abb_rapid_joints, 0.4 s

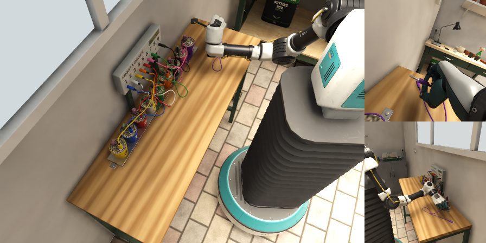R joints 9 22 83 -38 -94 113, 393 -544 75, 18 -44 -88, -40 -85 34, 1, tips 18 35 106, 19 57 108, 7 45 62, -10 43 55, -22 42 50. Torso joints 429. Base. Camera 469 579 1064, 3 -51 -86, -100 -5 -1
MoveAbsJ [8.5,22.2,82.9,-38.3,-93.8,112.6], vmax, fine, tool0;
g_MoveTo 1.3;
Set_thumb [17.6,35.0,105.7];
Set_index [19.2,57.3,107.8];
Set_middle [6.6,45.2,62.2];
Set_ring [-10.2,42.9,55.3];
Set_little [-22.1,42.2,50.3];
Set_torso [429.2];
Set_base [0.0,0.0,0.0];

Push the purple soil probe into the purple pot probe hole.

MoveAbsJ [-1.5,19.6,95.3,-51.5,-87.9,91.9], vmax, fine, tool0;
g_MoveTo 0.0;
Set_thumb [20.5,56.9,91.8];
Set_index [23.1,36.3,92.3];
Set_middle [6.6,45.2,61.6];
Set_ring [-10.3,43.3,55.2];
Set_little [-21.4,41.4,50.9];
Set_base [0.0,0.1,0.0];
